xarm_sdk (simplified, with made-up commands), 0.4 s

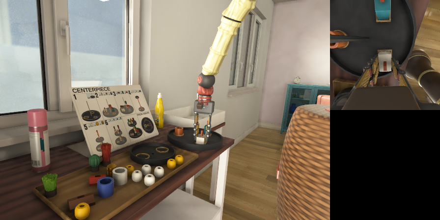R 552 -300 52, 0 0 -100, -98 -18 0, 37. Base. Camera 198 611 361, 53 -83 -19, -84 -54 4
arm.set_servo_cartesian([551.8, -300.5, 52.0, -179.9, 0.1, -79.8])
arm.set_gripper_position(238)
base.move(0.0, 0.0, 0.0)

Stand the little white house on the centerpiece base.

arm.set_servo_cartesian([551.5, -300.3, 52.3, -179.9, 0.1, -79.8])
arm.set_gripper_position(304)
